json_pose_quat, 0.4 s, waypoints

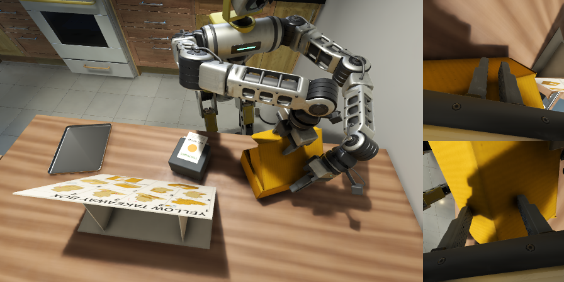R 487 -17 173, -13 0 -99, 99 1 -13, 65. L 612 4 76, 11 -60 -80, 1 -80 60, 16. Base. Camera 725 -311 660, -51 15 -85, 27 96 1
{"right": {"position": [0.487, -0.017, 0.173], "rotation": [0.044, -0.702, -0.710, 0.046], "gripper": 0.065}, "left": {"position": [0.612, 0.004, 0.076], "rotation": [0.315, 0.947, 0.022, 0.049], "gripper": 0.016}, "base": [0.000, 0.000, 0.000]}

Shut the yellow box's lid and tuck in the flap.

{"right": {"position": [0.491, -0.016, 0.162], "rotation": [-0.052, -0.701, -0.709, -0.053], "gripper": 0.046}, "left": {"position": [0.611, 0.004, 0.076], "rotation": [0.315, 0.947, 0.022, 0.051]}}
